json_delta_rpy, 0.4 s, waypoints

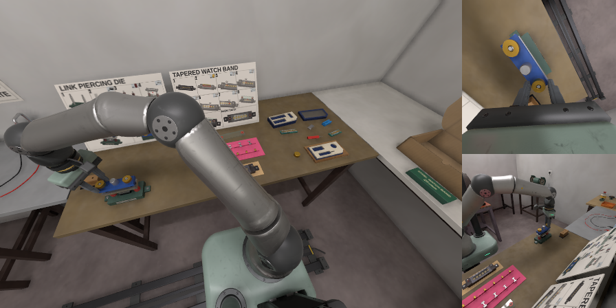R 346 517 107, 0 0 -100, -90 44 0, 36. Base. Camera 5 133 585, 60 -14 -79, -23 -97 0

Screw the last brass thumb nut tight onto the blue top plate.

{"arm": {"position": {"x": 0.4, "y": -0.2, "z": -0.4}, "rotation": {"roll": 0.2, "pitch": 0.4, "yaw": 51.3}}, "base": {"forward": 0.0, "left": 0.1, "turn_left": 0.0}}
